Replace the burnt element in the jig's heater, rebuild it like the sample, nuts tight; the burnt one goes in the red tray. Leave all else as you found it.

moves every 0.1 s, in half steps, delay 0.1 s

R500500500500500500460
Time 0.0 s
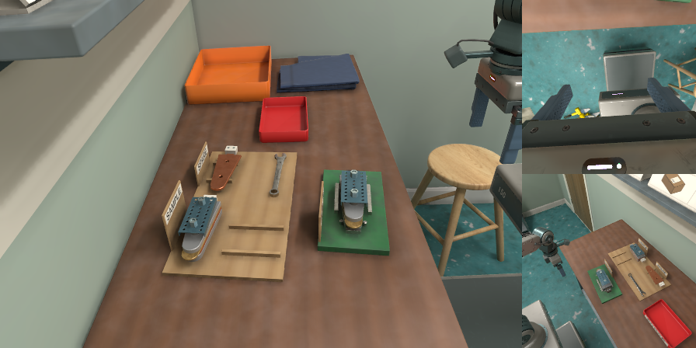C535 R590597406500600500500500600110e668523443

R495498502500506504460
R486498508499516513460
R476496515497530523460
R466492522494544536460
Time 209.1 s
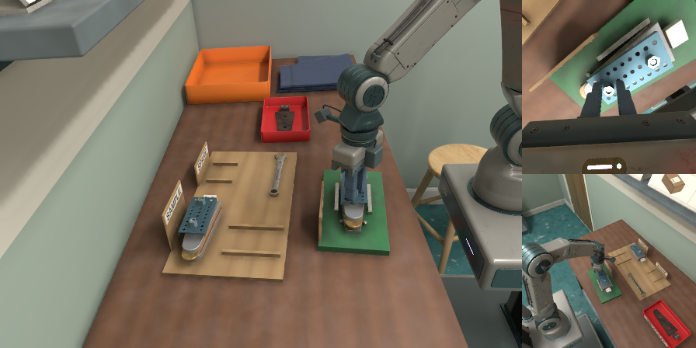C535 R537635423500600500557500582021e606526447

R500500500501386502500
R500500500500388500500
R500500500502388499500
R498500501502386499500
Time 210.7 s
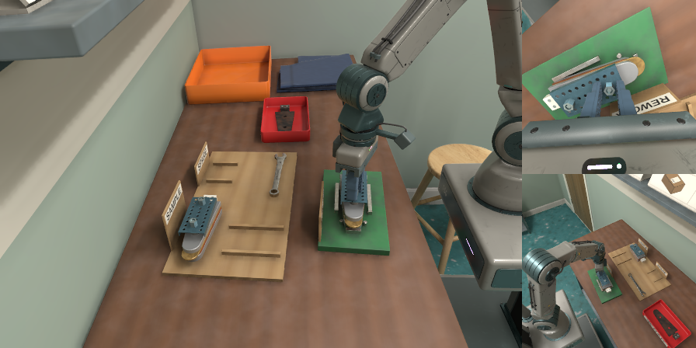C535 R537635423500600500460500408021e603528457

R500500500500464500500
hold
R500500500500498500500
R498498501500500500486
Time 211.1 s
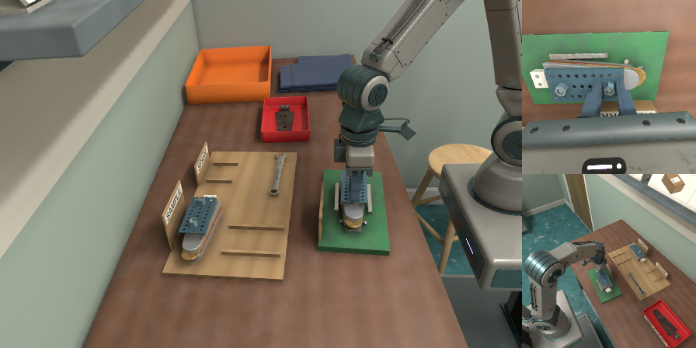C535 R537635423500600500491500400021e602528458

hold
hold
hold
hold
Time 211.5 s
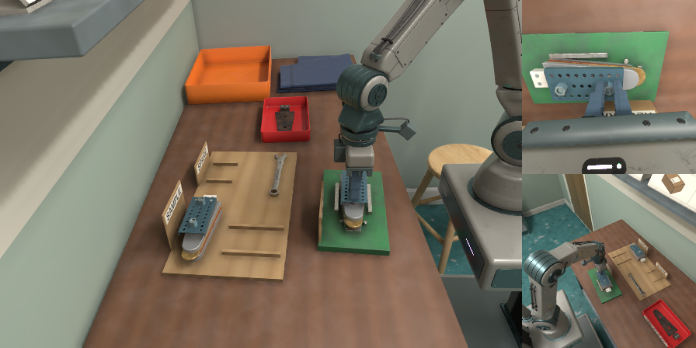C535 R537635423500600500491500400013e602528459

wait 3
R501498502
hold
hold
R501498502500546500500
R501498502500594500500
R501498502500614500500
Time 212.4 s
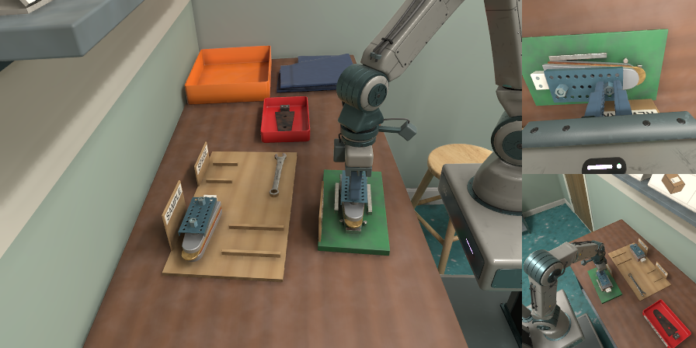C535 R537635423500600500479500402013e602528458

R501498502500614500500
R501498502500612500500
R500498500500614500500
R500498500500614500500
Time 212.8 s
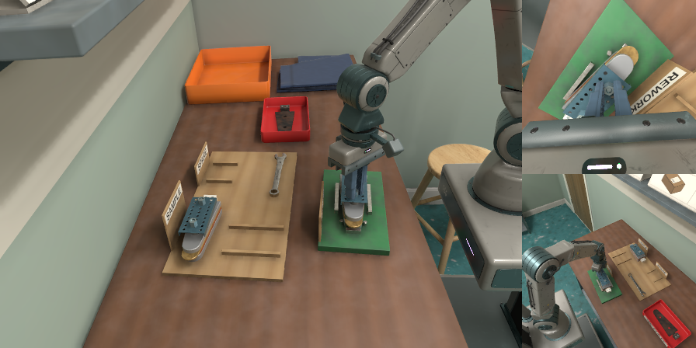C535 R537635423500600500413500450013e604527453

R498498501498614501500
R498498501498612501500
R500498500498612501500
R501498502498614501500
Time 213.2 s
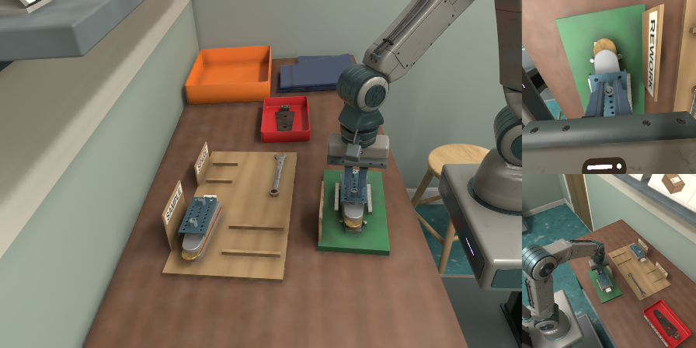C535 R537635423500600500405500531013e605527450

R501500502498614501500
R498500501498614501500
R498500501500614500500
R499498503498614501500
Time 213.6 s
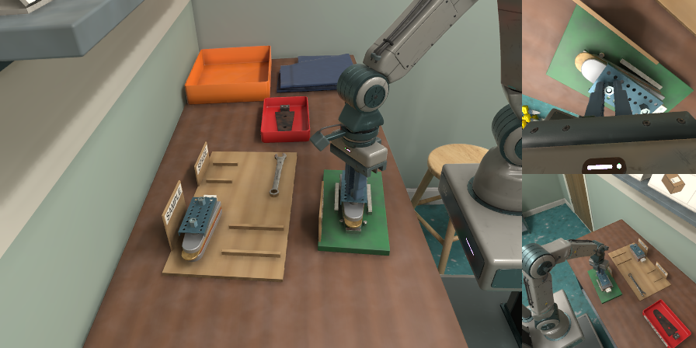C535 R537635423500600500459500591013e605526448

R499498503498610501500
R499498503500586500500
R499500503500558500500
R499500503500532500500
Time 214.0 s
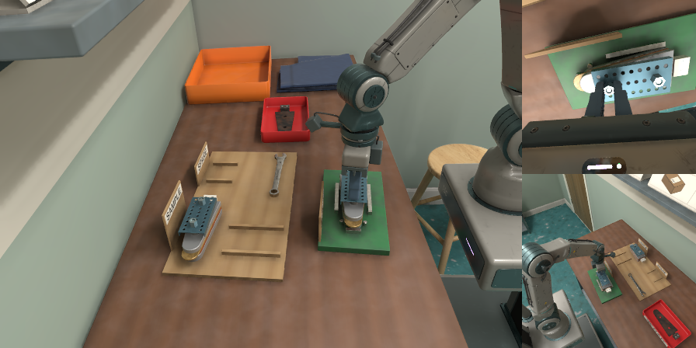C535 R537635423500600500532500595013e606526447

hold
hold
R499498503500548500500
R499498503500588500500
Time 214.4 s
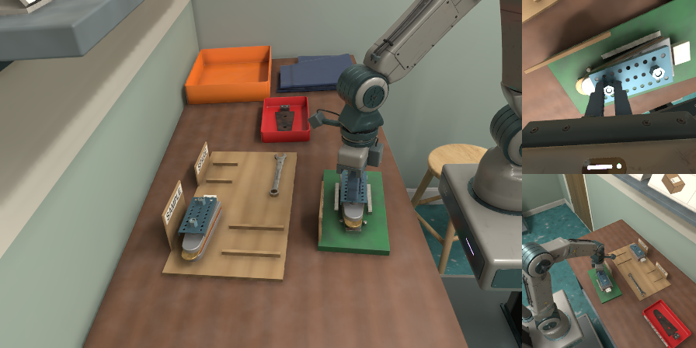C535 R537635423500600500544500590013e606526446

R499498503500568500500
R501498502500528500500
hold
hold
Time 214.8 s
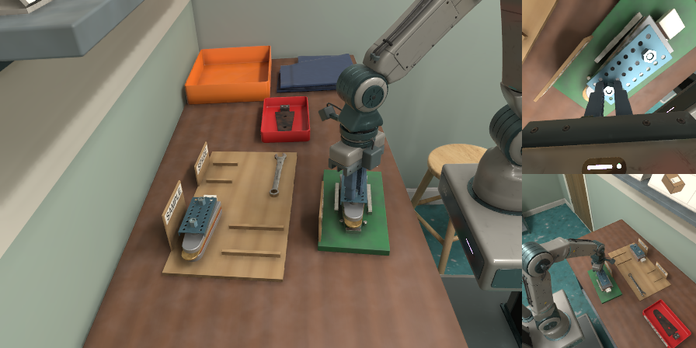C535 R537635423500600500576500565014e606526446

R501498502500504500511
hold
hold
hold
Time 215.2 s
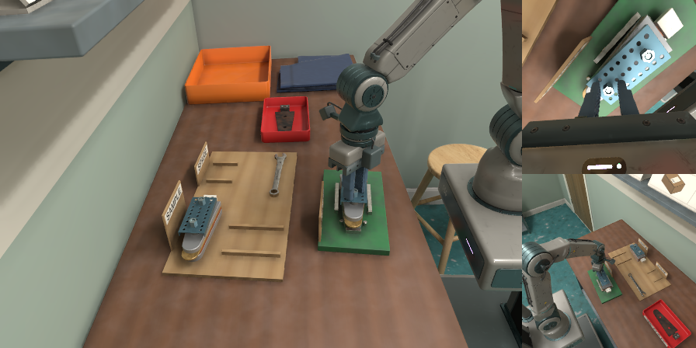C535 R537634423500600500577500564025e606526446

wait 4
R501502497
hold
R500502500
hold
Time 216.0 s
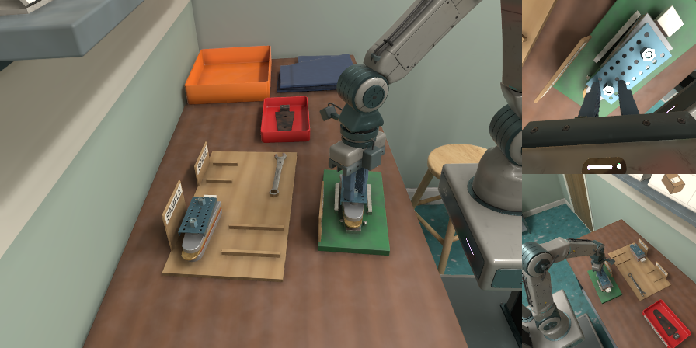C535 R537635423500600500577500563025e606526446

hold
R500470500
R501438502500500500540
R505412502500500500540
R508400503500500500540
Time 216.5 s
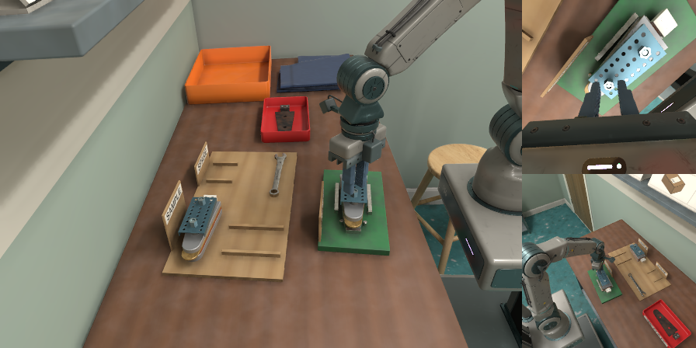C535 R537629423500600500577500563025e609525446

R513394505500500500540
R520394506500500500540
R520410504500500500540
R515432504500500500540
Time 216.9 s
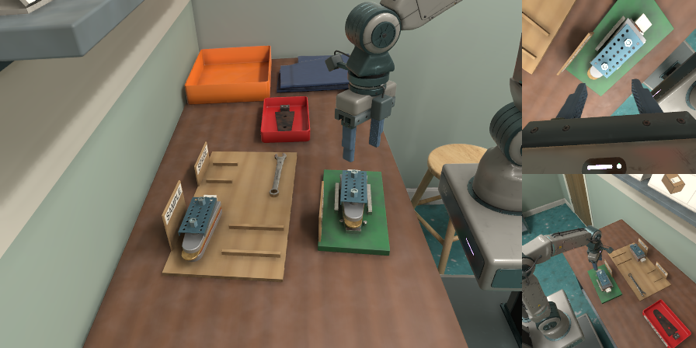C535 R540607424500600500577500563065e622523445

R508462503500500500540
R503488501500500500534
hold
hold
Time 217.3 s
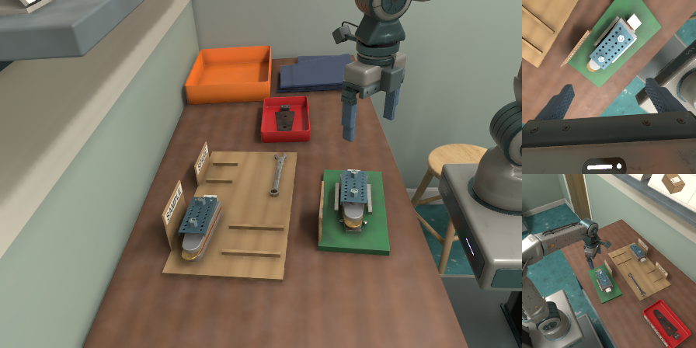C535 R542597424499600500577501563110e627523445

R500500500
hold
hold
hold
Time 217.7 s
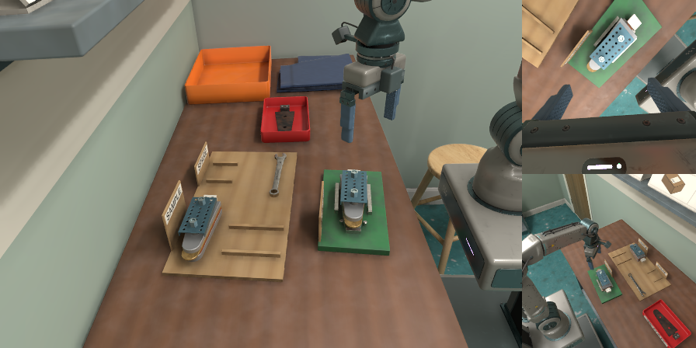C535 R542597424499600500577500563110e626523445

hold
hold
hold
hold
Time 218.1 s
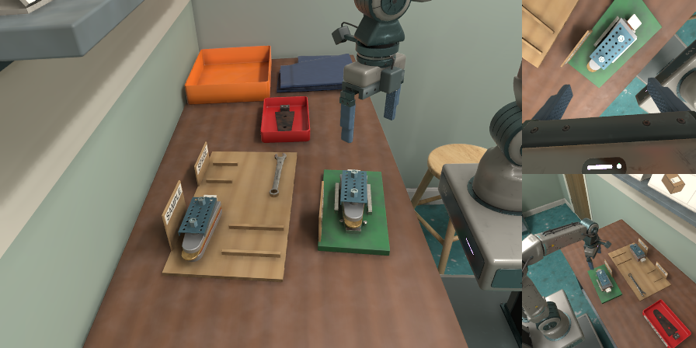C535 R542597424499600500577500563110e626523445

done
